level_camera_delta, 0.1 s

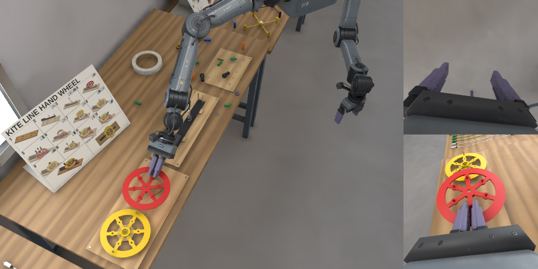R -185 1222 712, -35 58 -74, -91 0 42, 11. L 655 1354 1086, 0 100 0, 88 0 47, 94. Base. Camera 2097, 0 81 59, 100 0 0

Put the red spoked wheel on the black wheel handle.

R481504478500500500489 L500500500 B500500500
